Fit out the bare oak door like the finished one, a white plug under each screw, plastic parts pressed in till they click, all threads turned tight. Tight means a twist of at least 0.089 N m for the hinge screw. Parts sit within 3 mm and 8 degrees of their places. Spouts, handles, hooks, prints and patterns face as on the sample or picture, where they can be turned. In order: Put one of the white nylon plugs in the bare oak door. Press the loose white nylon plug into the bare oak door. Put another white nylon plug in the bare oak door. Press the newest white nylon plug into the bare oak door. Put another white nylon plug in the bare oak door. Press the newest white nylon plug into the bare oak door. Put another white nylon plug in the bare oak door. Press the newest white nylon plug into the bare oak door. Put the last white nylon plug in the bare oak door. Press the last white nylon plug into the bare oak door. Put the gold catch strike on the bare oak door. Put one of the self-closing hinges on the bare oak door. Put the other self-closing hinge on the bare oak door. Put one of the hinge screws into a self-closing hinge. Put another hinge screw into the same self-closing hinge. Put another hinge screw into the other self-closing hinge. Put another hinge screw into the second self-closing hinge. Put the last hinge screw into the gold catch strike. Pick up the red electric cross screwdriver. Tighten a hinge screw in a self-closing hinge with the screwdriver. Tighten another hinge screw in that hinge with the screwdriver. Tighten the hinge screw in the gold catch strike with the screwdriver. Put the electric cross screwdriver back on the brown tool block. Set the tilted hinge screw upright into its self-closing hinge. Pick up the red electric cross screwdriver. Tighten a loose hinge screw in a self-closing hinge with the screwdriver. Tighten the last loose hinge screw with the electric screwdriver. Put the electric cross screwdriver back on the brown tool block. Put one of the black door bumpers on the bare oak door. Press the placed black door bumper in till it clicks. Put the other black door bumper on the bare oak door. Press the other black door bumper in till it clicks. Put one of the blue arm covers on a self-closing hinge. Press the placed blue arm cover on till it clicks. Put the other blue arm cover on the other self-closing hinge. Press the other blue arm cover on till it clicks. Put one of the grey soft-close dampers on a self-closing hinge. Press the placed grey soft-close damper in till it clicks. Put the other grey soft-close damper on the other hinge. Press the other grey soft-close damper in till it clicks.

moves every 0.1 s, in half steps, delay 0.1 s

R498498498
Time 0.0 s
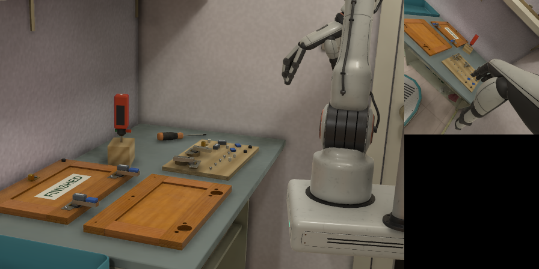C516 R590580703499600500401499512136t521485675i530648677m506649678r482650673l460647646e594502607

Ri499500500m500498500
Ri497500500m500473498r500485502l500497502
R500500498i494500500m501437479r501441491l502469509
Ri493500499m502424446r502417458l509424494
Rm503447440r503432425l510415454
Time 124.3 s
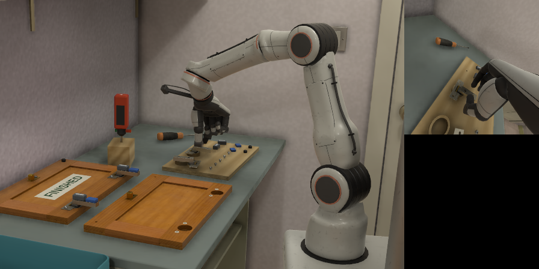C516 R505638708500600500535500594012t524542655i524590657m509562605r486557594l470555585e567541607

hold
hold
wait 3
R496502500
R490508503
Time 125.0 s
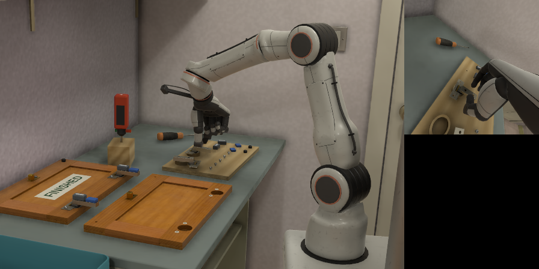C516 R504638708500600500535500594012t524542655i524590657m509562605r486557594l470555585e567541607

R488516503500502500500
R488520503
R490520503500502500500
R494514501
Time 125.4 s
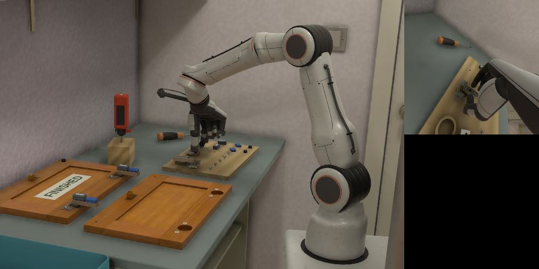C516 R502642709500600500536500593012t524542655i524590657m509562605r486557594l470555585e565543609

R500508500
hold
hold
hold
Rt501505500i501494500
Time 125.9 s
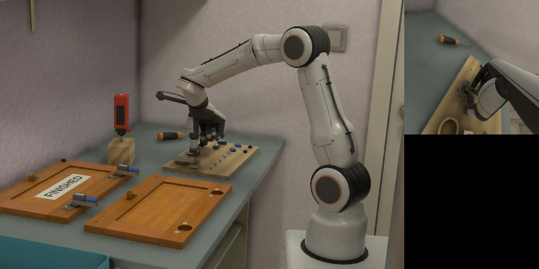C516 R501644709500600500537500593012t524542655i524590657m509562605r486557594l470555585e564543610

R500498498
Rt500504500i501494500
Rt500503500i501494500
Ri500494500
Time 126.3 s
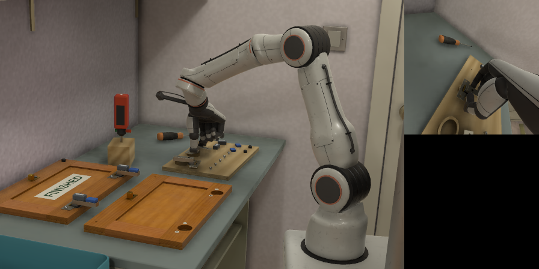C516 R501644709500600500537500593005t525547655i525585657m509562605r486557594l470555585e564543610

Rt500499499i500498498
Rt500503497i500495496m500500497r500500497l500501497
Rt501507496i502493495m500499495r500500496l501501496
Rr500500496
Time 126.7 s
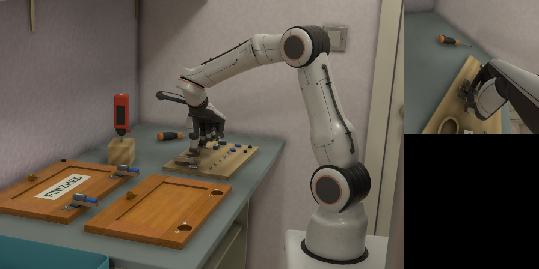C516 R501644709500600500537500593004t525547654i526583656m509562605r486557593l470555584e564543610

Rt500509497i501492497m500500495r500500496l501501496
Rm500500495r500500496
Rm500500496r500501496l501501497
Rt501507497i502491496m500500496r500501496l500501497
